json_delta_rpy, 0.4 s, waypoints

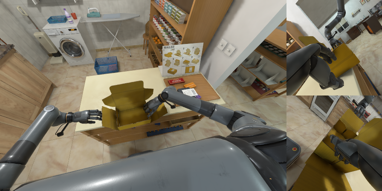R 429 -152 902, 1 2 -100, -2 100 2, 0, tips 67 95 79, 27 73 101, 6 75 107, -15 70 101. L 420 246 947, 3 -54 -84, -3 84 -54, 59, tips 17 -9 124, 27 -84 125, 6 -85 125, -16 -84 121. Base. Head -12 55. Camera 120 -15 1579, 56 -12 -82, -21 -98 0

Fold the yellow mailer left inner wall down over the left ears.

{"right": {"position": {"x": -2.5, "y": -0.6, "z": -4.2}, "rotation": {"roll": -0.5, "pitch": 0.2, "yaw": 0.2}, "thumb": {"thumb_x": -0.6, "thumb_y": -0.4, "thumb_z": 0.0}, "index": {"index_x": 0.1, "index_y": 0.8, "index_z": 1.2}, "middle": {"middle_x": 0.0, "middle_y": -0.1, "middle_z": 0.1}, "ring": {"ring_x": -0.1, "ring_y": 0.3, "ring_z": 0.4}}, "left": {"position": {"x": -0.2, "y": -14.9, "z": 5.7}, "rotation": {"roll": 0.6, "pitch": 0.4, "yaw": 0.0}, "thumb": {"thumb_x": 0.1, "thumb_y": 0.2, "thumb_z": -0.1}, "index": {"index_x": 0.1, "index_y": 0.1, "index_z": 0.0}, "middle": {"middle_x": 0.0, "middle_y": -0.3, "middle_z": 0.0}, "ring": {"ring_x": 0.0, "ring_y": -0.5, "ring_z": -0.2}}, "head": {"pan": -0.2, "tilt": -0.1}}
